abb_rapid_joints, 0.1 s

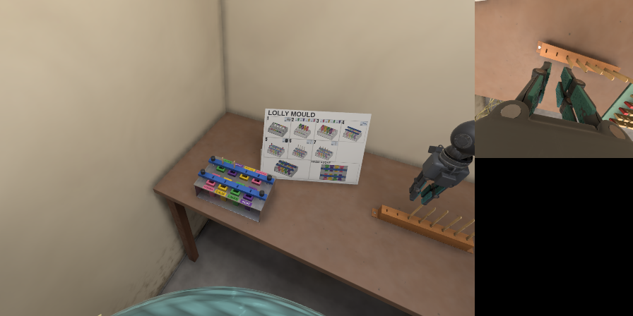R joints 124 48 36 103 108 59 45, 737 -350 192, 1 1 -100, -9 -100 -1, 21. Torso joints 728. Base. Camera 126 28 779, 66 26 -71, 37 -93 0
MoveAbsJ [123.9,47.7,35.9,103.0,108.2,59.2,45.0], vmax, fine, tool0;
g_MoveTo 21.0;
Set_torso [728.0];
Set_base [0.0,0.0,0.0];

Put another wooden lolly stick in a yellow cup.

MoveAbsJ [123.6,49.3,35.0,101.7,107.6,59.3,42.5], vmax, fine, tool0;
